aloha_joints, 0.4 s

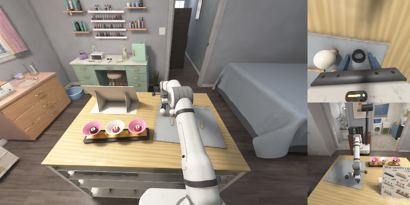R joints -7 60 58 0 62 -90, 763 91 846, 0 0 -100, 99 13 0, 56. Torso joints 471. Base. Camera 9 153 1514, 78 2 -63, 3 -100 0
[-0.130, 1.044, 1.018, -0.005, 1.081, -1.565, 0.51, 0.471, 0.000, 0.000, 0.000]

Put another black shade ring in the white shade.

[-0.130, 1.045, 1.015, -0.005, 1.083, -1.565, 0.34, 0.471, 0.000, 0.000, 0.000]
